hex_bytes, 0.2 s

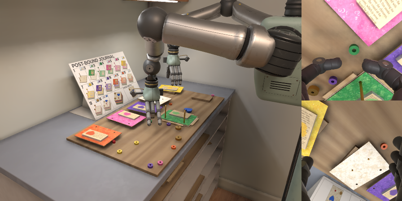R 128 380 1294, 0 100 0, 26 0 -97, 123, tips 0 -72 145, 23 69 147, 0 69 146, -23 69 146. L 6 465 978, 0 100 0, -15 0 99, 28, tips 0 24 129, 23 -102 129, 0 -22 131, -23 -103 129. Base. Camera 1373, 0 37 93, 100 -1 0

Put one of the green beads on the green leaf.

80080080080080080007E80080080080080080080080080080080080080B8138837FB7F7800C7D800800800800800800800800800800800800800800800
